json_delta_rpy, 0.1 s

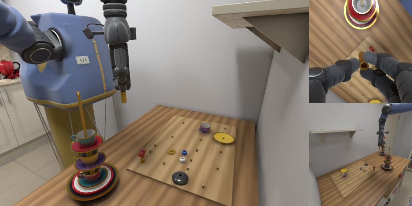R 615 -260 358, 1 1 -100, -70 71 0, 2, tips 0 -13 176, 15 13 178, -15 10 178. Base. Camera 954 -622 475, -50 79 -35, 85 53 -1

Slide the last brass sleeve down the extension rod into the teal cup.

{"arm": {"position": {"x": -12.5, "y": -15.3, "z": 13.0}, "grip": 0.00}}
